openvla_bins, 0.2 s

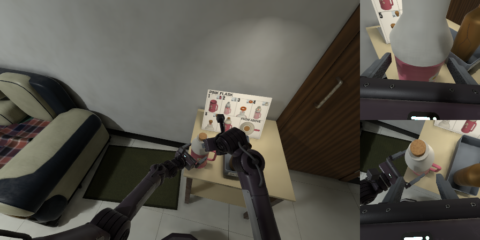R 140 107 667, -10 21 97, 98 -16 14, 62. L 96 179 856, 70 -26 66, 67 55 -50, 110. Base. Camera 905, 0 -67 -74

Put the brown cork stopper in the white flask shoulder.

129 130 122 128 128 128 144 111 133 111 128 128 128 255 128 128 128
